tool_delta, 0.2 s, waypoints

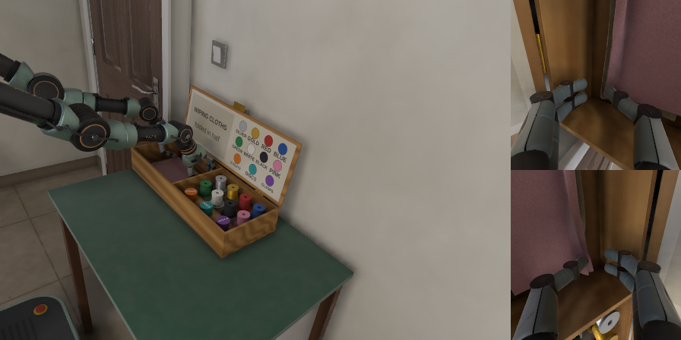R -106 676 1101, 37 85 37, 64 -52 57, 24, tips 0 -21 146, 12 20 147, -12 20 147. L -242 675 1252, 42 85 32, -64 53 -56, 24, tips 0 21 145, 12 -21 146, -12 -20 147. Base. Camera 736, 6 50 86, 99 -13 0

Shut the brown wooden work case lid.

R501504487505501500501t500500500i500500500m500500500 L501497488494501499501t500500500i500499500m500499500
